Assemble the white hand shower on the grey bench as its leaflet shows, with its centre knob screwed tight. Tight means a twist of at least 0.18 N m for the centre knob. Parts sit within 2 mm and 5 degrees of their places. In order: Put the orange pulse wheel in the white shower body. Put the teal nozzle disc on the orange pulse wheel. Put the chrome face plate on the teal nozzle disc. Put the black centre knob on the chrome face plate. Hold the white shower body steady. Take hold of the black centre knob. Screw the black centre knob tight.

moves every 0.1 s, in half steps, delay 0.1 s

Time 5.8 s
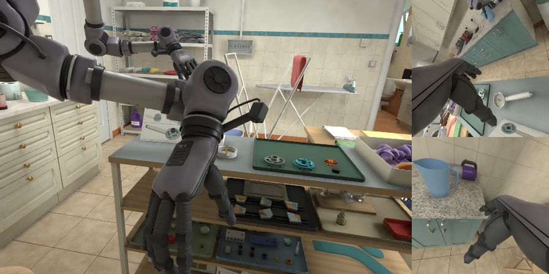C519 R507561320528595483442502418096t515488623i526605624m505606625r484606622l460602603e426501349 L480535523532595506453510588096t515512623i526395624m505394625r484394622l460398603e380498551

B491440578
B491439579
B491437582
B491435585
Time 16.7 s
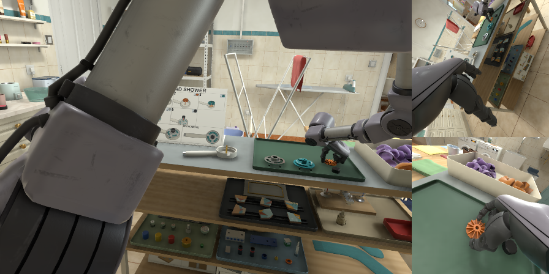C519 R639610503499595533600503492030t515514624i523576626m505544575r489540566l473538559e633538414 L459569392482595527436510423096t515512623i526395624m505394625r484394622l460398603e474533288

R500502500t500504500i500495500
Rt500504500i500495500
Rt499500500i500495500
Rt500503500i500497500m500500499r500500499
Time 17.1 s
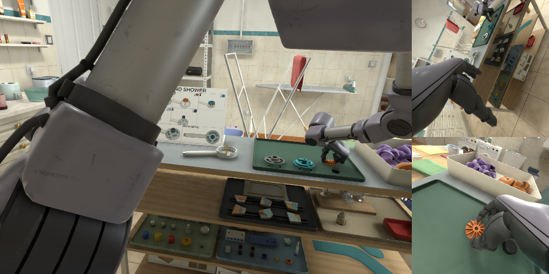C519 R639610503499594533600503492027t515516625i523571626m505544575r489540566l473538559e633538414 L459569392482595527436510423096t515512623i526395624m505394625r484394622l460398603e474533288

R500500500i500498499m500500497r500500498l500500499
R498492499t500505499i500497499r500500497l500500498
R498480499m500500497
R497460501500498500500
R486444503500494500500
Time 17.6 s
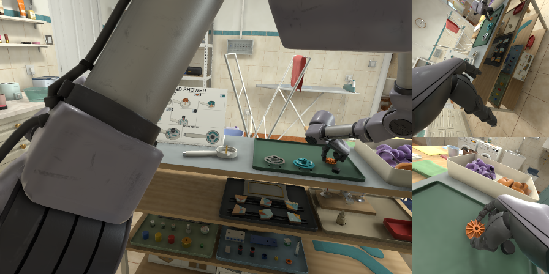C519 R639607503499595533600503492026t515517624i523571626m505544571r489540563l473538557e634538414 L459569392482595527436510423096t515512623i526395624m505394625r484394622l460398603e474533288

R457440507500484500500
R423446510500472500500
R400464514500464500500
R392478515500460500500
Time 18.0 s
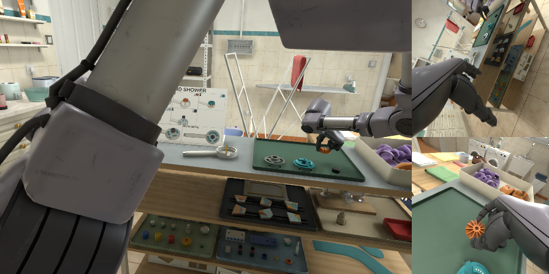C519 R628596504495594532600503506026t515517624i523571626m505544570r489540563l473538557e637537412 L459569392482595527436510423096t515512623i526395624m505394625r484394622l460398603e475533288

R389490516500460500500
R385494515502458501500
R386500514502458501500
R388500515500458500500
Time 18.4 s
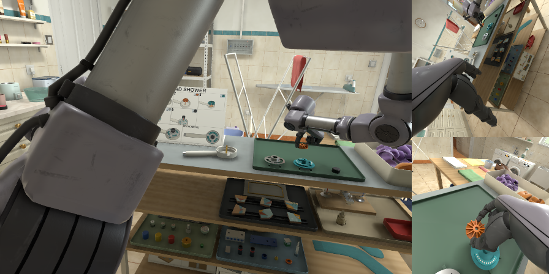C519 R605594507486594530594503534026t515517624i523571626m505544570r489540563l473538557e624543410 L459569392482595527436510423096t515512623i526395624m505394625r484394622l460398603e475533288

R388502515500458500500
R389502516502460501500
R389504513502458501500
R388502515501458503500
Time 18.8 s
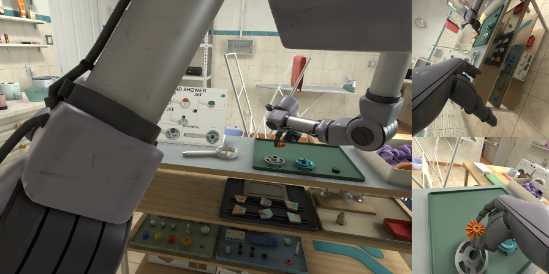C519 R581594510478595524580503560026t515517624i523571626m505544570r489540563l473538557e609546409 L459569392482595527436510423096t515512623i526395624m505394625r484394622l460398603e475533288

R389502516499458502500
R389502516500460500500
R388502515502460501500
R388502515502458501500
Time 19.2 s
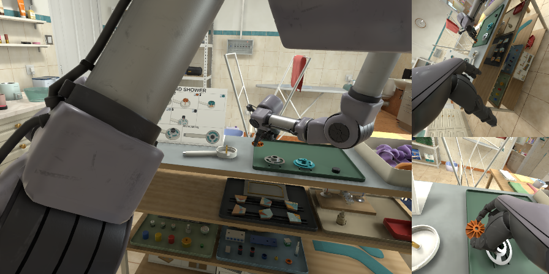C519 R558595513472595517559503581026t515517624i523571626m505544570r489540563l473538557e595546411 L460569392482595527436510423096t515512623i526395624m505394625r484394622l460398603e475533288

R397502516499462502500
R408500514499466502500
R430500510502474501500
R458500505502484501500
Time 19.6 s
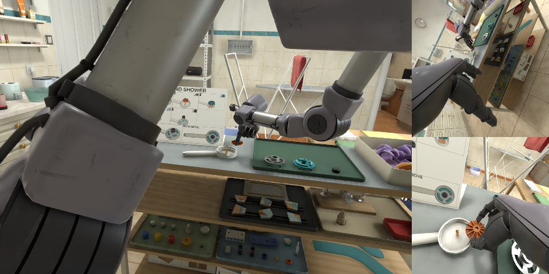C519 R537595516469594509536503593026t515517624i523571626m505544570r489540563l473538557e582544415 L459569392482595527436510423096t515512623i526395624m505394625r484394622l460398603e475533288

R482502502
R494500501499498502500
hold
hold
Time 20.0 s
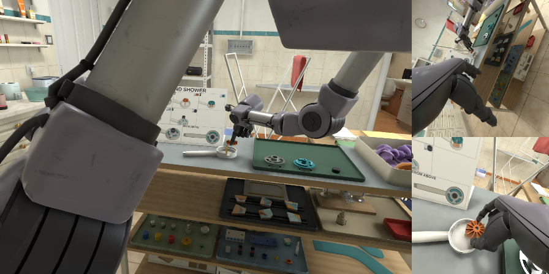C519 R533595516468594507531503595026t515517624i523571626m505544570r489540563l473538557e579543416 L459569392482595527436510423096t515512623i526395624m505394625r484394622l460398603e475533288

hold
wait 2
R493500500
R483500503500498500500
R475504505500496500500
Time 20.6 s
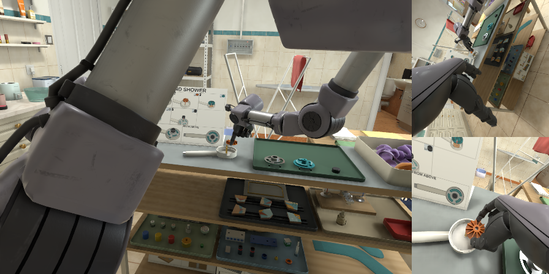C519 R533595516468594507531503595026t515517624i523571626m505544570r489540563l473538557e579542417 L460569392482595527436510423096t515512623i526395624m505394625r484394622l460398603e474533288

R474506506500496500500
R483510503
R492510502
R497508501
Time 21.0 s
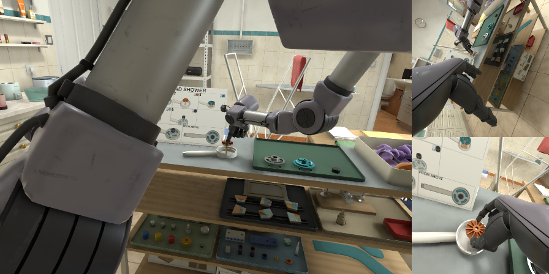C519 R528597517467594507529503596026t515517624i523571626m505544570r489540563l473538557e576541418 L459569392482595527436510423096t515512623i526395624m505394625r484394622l460398603e475533288

hold
hold
hold
R501502498
R501506498
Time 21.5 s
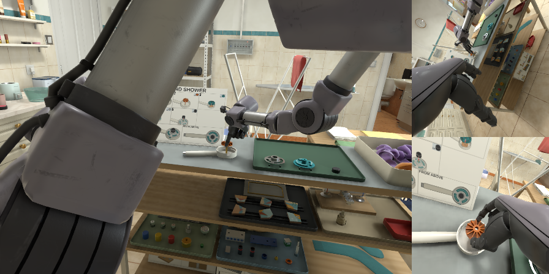C519 R528597517467594507529503596026t515517624i523571626m505544570r489540563l473538557e575541419 L459569392482595527436510423096t515512623i526395624m505394625r484394622l460398603e474533288

R500510500
R500512500
R501510503
R502510501
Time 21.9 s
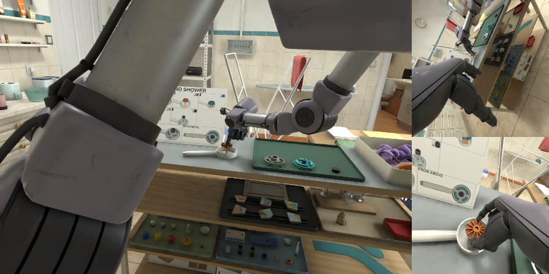C519 R528599517467594507529503596026t515517624i523571626m505544570r489540563l473538557e575541419 L459569392482595527436510423096t515512623i526395624m505394625r484394622l460398603e474533288

R500510500
R500512500
R500512500
R500512500
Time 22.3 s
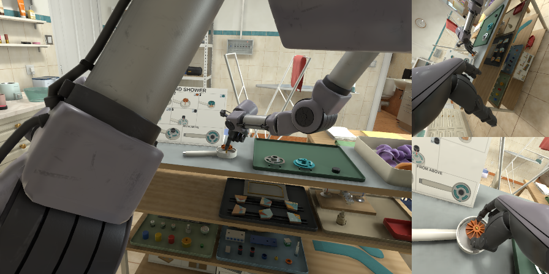C519 R528601517467594507529503596025t515517624i523571626m505544570r489540563l473538557e575540419 L459569392482595527436510423096t515512623i526395624m505394625r484394622l460398603e474533288

R500510500
R500510500
R500510500
R500512500
